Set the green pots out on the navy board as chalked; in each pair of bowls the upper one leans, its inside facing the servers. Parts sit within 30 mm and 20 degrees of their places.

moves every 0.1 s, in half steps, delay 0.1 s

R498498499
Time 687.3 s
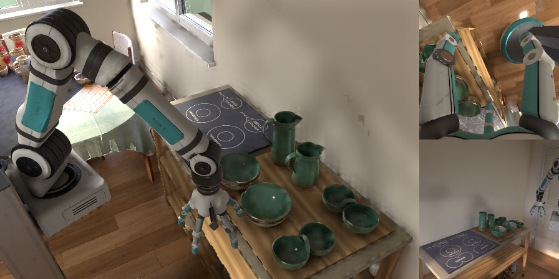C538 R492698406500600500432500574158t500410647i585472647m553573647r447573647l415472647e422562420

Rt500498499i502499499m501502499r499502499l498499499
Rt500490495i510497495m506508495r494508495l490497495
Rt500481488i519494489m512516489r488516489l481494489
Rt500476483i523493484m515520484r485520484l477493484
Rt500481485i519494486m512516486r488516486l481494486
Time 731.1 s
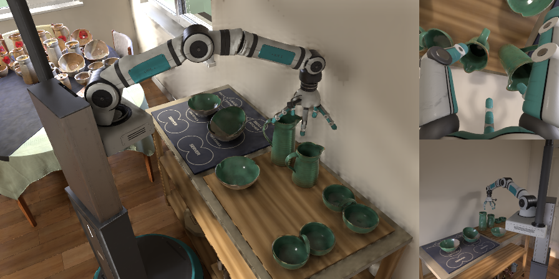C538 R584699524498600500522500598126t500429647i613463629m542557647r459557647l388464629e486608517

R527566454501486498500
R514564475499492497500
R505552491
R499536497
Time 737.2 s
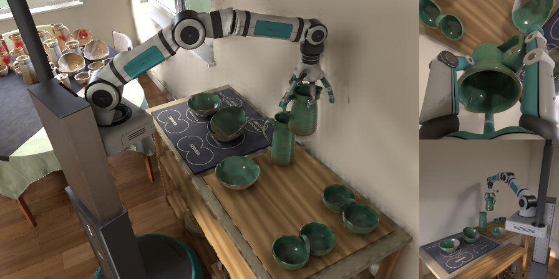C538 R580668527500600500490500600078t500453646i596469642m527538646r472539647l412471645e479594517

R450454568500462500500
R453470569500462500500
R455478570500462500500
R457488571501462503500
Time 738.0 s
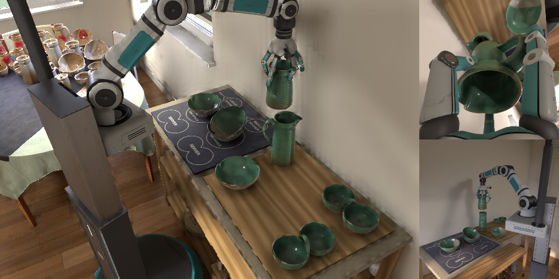C538 R562659557500600500439500579078t500453646i596469642m527538646r472539647l412472645e465580528

R468522576500462500500t500530490m480476489
R473528575500462500500
R473534575500462500500
R474540576502462501500
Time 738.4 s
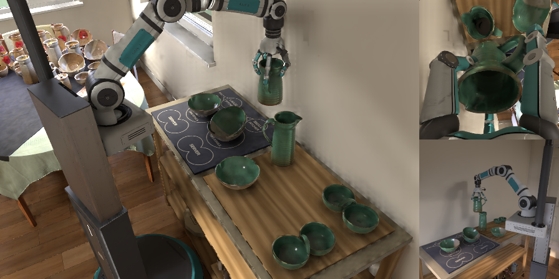C538 R556665574500600500419500558078t500453646i596469642m526538646r472539647l412472645e464581535

R476544576502462501500
R480554578500464500500
R482560578500464500500r520474489
R485568577500464500500
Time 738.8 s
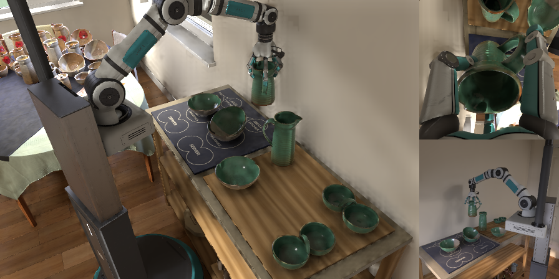C538 R551677591500600500406500533078t500453646i596469642m526538646r472539647l412472645e465586543

R486572571503466499500
R488576565503468499500
R492580560501472498500
R494586555500474500500
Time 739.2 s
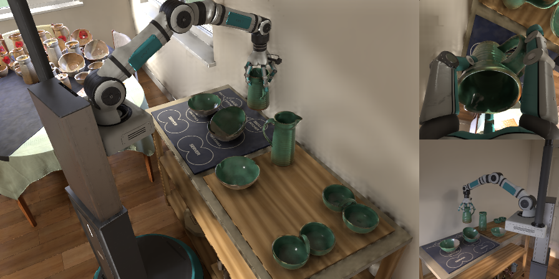C538 R548694607500600500400500507078t500453646i596469642m526538646r472539647l412472645e468598553

R495592549500478500500
R497592537501482498500
R496590526503488499500
R498580514502492501500t500529490r521474488
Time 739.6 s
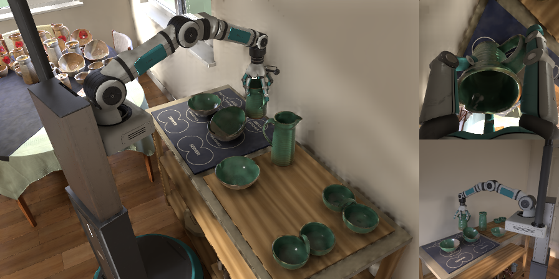C538 R548715618500600499401500490078t500453646i596469642m526538646r472539647l412472645e471615561

R498566506
R500546500
R499528497501500498500
R499510497
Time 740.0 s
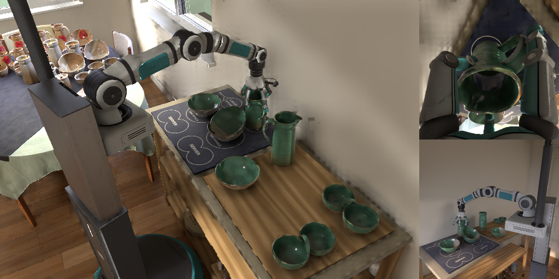C538 R547730621499600500401499486078t500453646i596469642m526538646r472540647l412472645e473628563

hold
hold
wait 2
R499494496
R500494494
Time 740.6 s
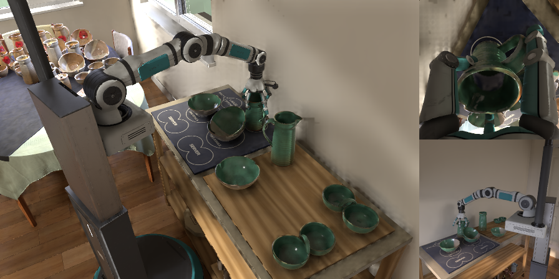C538 R547733621500600500401500486078t500454646i596469642m527538646r473540647l412472645e473630563

R500492494
hold
hold
hold
R499500497t500515497m489487496r511486496
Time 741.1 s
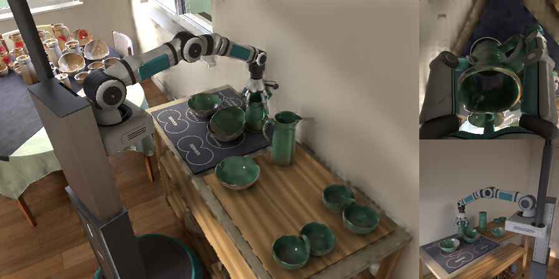C538 R548733621500600500401500486078t500454646i596469642m527538646r473540647l412472645e473629563

R499504497t500499500m500499500r500500501
Rm500501500r500501500
Rm500501500r500501500
Rt500501500m500501500r500501500
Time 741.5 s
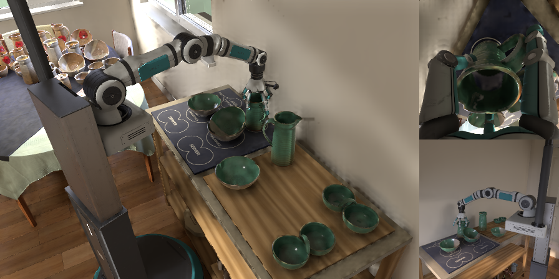C538 R548733621500600500401500486082t500450646i596469642m528539647r472540647l412472645e474630563

R495502496t500501500i501500499m501502500r499501500l498499499
Rt500497500i504499497m504505500r497504500l494498497
Rt500492500i509497493m506507500r495506500l486495492
Rt500490500i511496492m506507500r494506500l486495492
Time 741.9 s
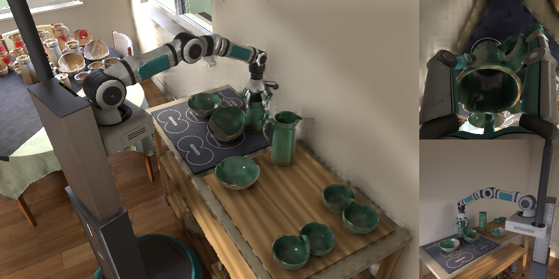C538 R548734621500600500401500486088t500448646i598469641m530542647r471543647l408470643e473630563

Rt500491501i512496491l485495490
R499496497t500499501i509497493m501501500r499501500l491497494
R499476497t500499501i506498495m502502500r498502500l493498495
R499452497t500497500m503505500r496505500l495498496
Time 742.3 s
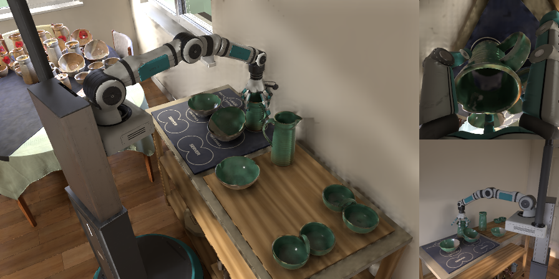C538 R548733621500600500401500486102t500439647i611464631m534547647r466547647l393465633e473630563

R497430495500502500500t500493500m505507500r495507500l496499496
R494420494500504500500
R484422491500514500500
R471430485500526500500
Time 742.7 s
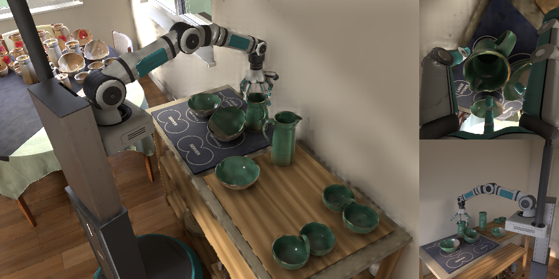C538 R547719620500600500401500489116t500434647i612464630m538553647r462553647l388464630e472620562

R466434481500534500500
R464434481500536500500
R464438481499534502500l500500501
R466440481499534502500
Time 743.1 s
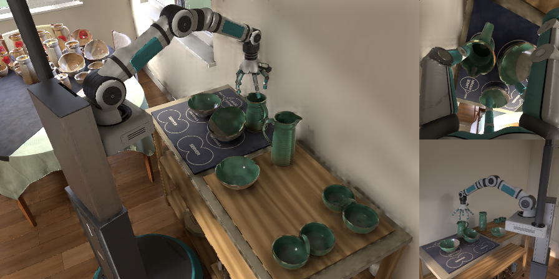C538 R540705617501600500401501514117t500433647i612464630m539554647r461554647l388464629e467603559

R471450485500528500500l500500501
R476460488500522500500
R488478492499512502500
Rl499500499
